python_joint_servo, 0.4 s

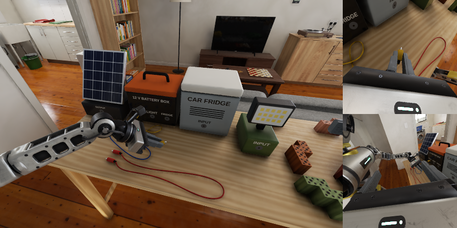R joints 9 30 33 138 -54 88 -22, 263 -170 354, 10 99 -7, 99 -10 -5, 110. L joints 23 56 -37 115 -107 49 -21, 448 155 75, 41 -62 -67, -83 -55 0, 13. Torso joints 406. Base. Camera 123 22 491, 76 20 -62, 25 -97 0
right.servo_j([0.163, 0.528, 0.570, 2.411, -0.937, 1.528, -0.376])
right.gripper.move(0.110)
left.servo_j([0.398, 0.970, -0.647, 2.004, -1.874, 0.847, -0.361])
left.gripper.move(0.013)
torso.move(0.406)
base.move(0.000, 0.000, 0.000)

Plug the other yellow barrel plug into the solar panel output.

left.servo_j([0.123, 1.287, -0.483, 2.049, -1.799, 0.572, -0.255])
left.gripper.move(0.000)
